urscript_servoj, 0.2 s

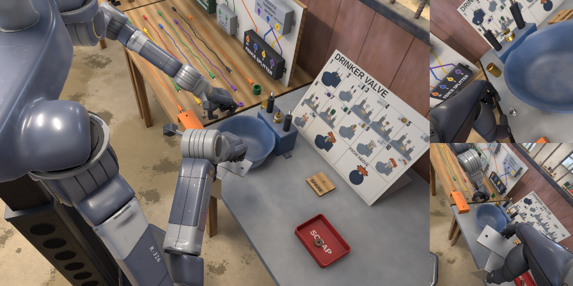R joints 57 51 -95 127 43 -73 20, 365 -65 233, 0 0 -100, 71 71 0, 83, tips 15 -2 125, 24 96 126, 6 96 125, -10 43 56, -22 42 51. L joints 73 57 -123 96 11 -48 71, 453 261 51, 0 0 -100, -99 -12 0, 18, tips 16 -24 106, 17 -70 108, 6 -44 74, -10 -40 66, -21 -39 60. Torso joints 720. Base. Camera 215 -581 978, 15 61 -78, 97 -25 -1
servoj([0.9996, 0.8976, -1.6608, 2.2118, 0.7419, -1.2822, 0.3550]) # right
rq_move(35) # right
set_thumb([0.015, -0.002, 0.125]) # right
set_index([0.024, 0.096, 0.126]) # right
set_middle([0.006, 0.096, 0.125]) # right
set_ring([-0.010, 0.043, 0.056]) # right
set_little([-0.022, 0.042, 0.051]) # right
servoj([1.2746, 0.9893, -2.1491, 1.6838, 0.1953, -0.8345, 1.2347]) # left
rq_move(207) # left
set_thumb([0.016, -0.024, 0.106]) # left
set_index([0.017, -0.070, 0.108]) # left
set_middle([0.006, -0.044, 0.074]) # left
set_ring([-0.010, -0.040, 0.066]) # left
set_little([-0.021, -0.039, 0.060]) # left
set_torso([0.720])
set_base([0.000, 0.000, 0.0000])

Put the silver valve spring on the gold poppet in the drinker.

servoj([0.9994, 0.8983, -1.6598, 2.2139, 0.7421, -1.2836, 0.3562]) # right
rq_move(74) # right
set_thumb([0.017, 0.037, 0.123]) # right
set_index([0.022, 0.075, 0.127]) # right
set_middle([0.005, 0.078, 0.124]) # right
set_ring([-0.010, 0.044, 0.055]) # right
set_little([-0.021, 0.041, 0.051]) # right
servoj([1.2785, 0.9848, -2.1524, 1.6804, 0.1862, -0.8315, 1.2362]) # left
set_thumb([0.017, -0.024, 0.107]) # left
set_index([0.017, -0.071, 0.108]) # left
set_little([-0.022, -0.040, 0.059]) # left
set_base([0.000, 0.000, 0.0002])
